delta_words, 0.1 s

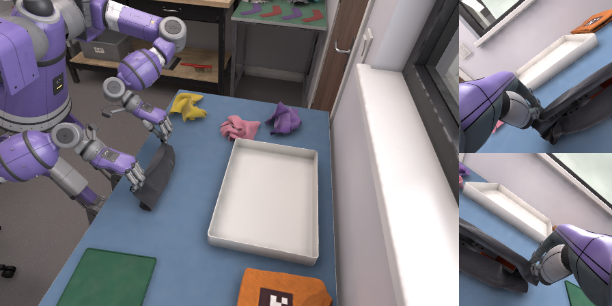R -257 672 566, 27 96 -6, 93 -28 -23, 0, tips 15 50 120, 21 60 126, 3 56 124, -12 51 122. L -209 672 763, 27 96 -6, -93 28 23, 0, tips 17 -55 118, 23 -58 126, 5 -50 123, -13 -49 122. Base. Camera 762, 2 69 72, 100 -3 0

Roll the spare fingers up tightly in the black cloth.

R right 8 up 2 near 2 tipleft 1t505524486i498474488m501491495r500500500 L right 6 up 3 near 2 tipaway 0t503481488i496524489m500506496r500500500 B500500500
